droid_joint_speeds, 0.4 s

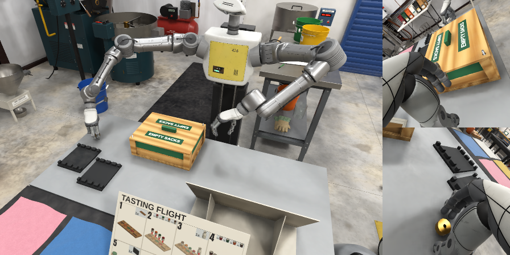R joints 56 81 -84 70 140 -33 -59, 617 -603 17, 2 1 -100, 86 51 2, 51, tips 13 17 134, 26 84 135, 7 84 135, -11 43 71. L joints 103 62 -127 116 -39 5 130, 519 89 158, 3 -8 -100, -36 93 -8, 50, tips 13 -18 134, 25 -84 135, 7 -83 135, -11 -84 131. Torso joints 718. Base. Camera 1509 256 918, -76 -25 -60, -33 94 2

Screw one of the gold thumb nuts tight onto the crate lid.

[0.00, 0.00, 0.00, 0.00, 0.00, 0.00, 0.00, 0.61, 0.002, 0.013, 0.000, 0.000, -0.013, 0.000, 0.000, -0.013, 0.000, 0.000, 0.000, 0.000, 0.00, 0.00, 0.00, 0.00, 0.00, 0.00, 0.00, 0.52, 0.000, 0.000, 0.000, 0.000, 0.000, 0.000, 0.000, 0.000, 0.000, 0.000, 0.000, 0.000, 0.000, 0.000, 0.000, 0.000]
